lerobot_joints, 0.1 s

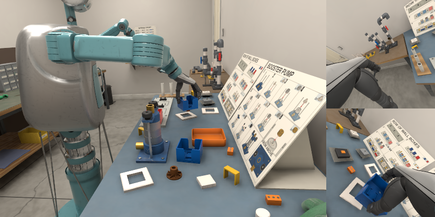R joints 94 35 -100 108 45 -69 79, 544 -115 98, 0 0 -100, 100 8 0, 70, tips 15 4 125, 21 88 126, 4 89 125. L joints -27 83 61 120 74 -86 37, 420 470 283, 0 0 -100, -96 -26 0, 96, tips 15 12 123, 21 -106 124, 4 -106 125. Torso joints 276. Base. Camera 241 -1037 382, 19 93 -31, 97 -22 -7
{"right_j1.pos": 93.8, "right_j2.pos": 35.3, "right_j3.pos": -99.5, "right_j4.pos": 107.6, "right_j5.pos": 45.2, "right_j6.pos": -68.9, "right_j7.pos": 78.9, "right_grip.pos": 72, "right_thumb_x.pos": 15.3, "right_thumb_y.pos": 3.8, "right_thumb_z.pos": 124.6, "right_index_x.pos": 20.6, "right_index_y.pos": 88.3, "right_index_z.pos": 125.5, "right_middle_x.pos": 3.8, "right_middle_y.pos": 88.5, "right_middle_z.pos": 125.3, "left_j1.pos": -26.7, "left_j2.pos": 82.8, "left_j3.pos": 61.2, "left_j4.pos": 120.2, "left_j5.pos": 74.3, "left_j6.pos": -86.0, "left_j7.pos": 37.2, "left_grip.pos": 100, "left_thumb_x.pos": 15.1, "left_thumb_y.pos": 12.0, "left_thumb_z.pos": 123.1, "left_index_x.pos": 21.2, "left_index_y.pos": -105.7, "left_index_z.pos": 124.2, "left_middle_x.pos": 4.1, "left_middle_y.pos": -106.2, "left_middle_z.pos": 125.3, "t1.pos": 276.2, "forward.pos": 0.0, "left.pos": 0.0, "turn_left.pos": 0.0}

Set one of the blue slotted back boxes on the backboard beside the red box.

{"right_j1.pos": 93.5, "right_j2.pos": 33.5, "right_j3.pos": -99.1, "right_j4.pos": 109.1, "right_j5.pos": 44.3, "right_j6.pos": -72.4, "right_j7.pos": 82.7, "right_grip.pos": 57, "right_thumb_x.pos": 16.4, "right_thumb_y.pos": 24.9, "right_thumb_z.pos": 123.5, "right_index_x.pos": 20.7, "right_index_y.pos": 75.1, "right_index_z.pos": 125.4, "right_middle_x.pos": 4.1, "right_middle_y.pos": 80.3, "right_middle_z.pos": 124.4, "left_j1.pos": -26.7, "left_j2.pos": 82.7, "left_j3.pos": 61.2, "left_j4.pos": 120.2, "left_j5.pos": 74.3, "left_j6.pos": -86.0, "left_j7.pos": 37.1, "left_grip.pos": 100, "left_thumb_x.pos": 15.1, "left_thumb_y.pos": 12.0, "left_thumb_z.pos": 123.1, "left_index_x.pos": 21.2, "left_index_y.pos": -105.7, "left_index_z.pos": 124.2, "left_middle_x.pos": 4.1, "left_middle_y.pos": -106.2, "left_middle_z.pos": 125.3, "t1.pos": 276.2, "forward.pos": 0.0, "left.pos": 0.1, "turn_left.pos": 0.0}
